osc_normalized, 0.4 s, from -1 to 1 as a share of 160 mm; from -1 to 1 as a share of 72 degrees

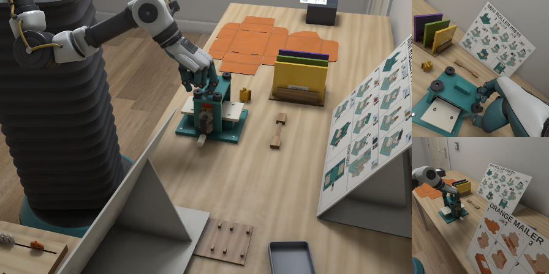R 493 -398 140, 0 1 -100, 95 -31 0, 31, tips 15 24 124, 24 70 125, 6 70 125, -10 40 64, -22 40 58. Base. Camera 521 -1348 720, -1 79 -61, 100 0 -1

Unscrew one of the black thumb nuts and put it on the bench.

[-0.001, 0.000, -0.004, 0.002, -0.003, -0.656, 0.52, -0.003, 0.034, 0.000, 0.002, -0.030, -0.003, -0.001, -0.036, -0.002, 0.000, 0.000, 0.011, 0.006, -0.007, 0.004, 0.000, 0.000, 0.000]
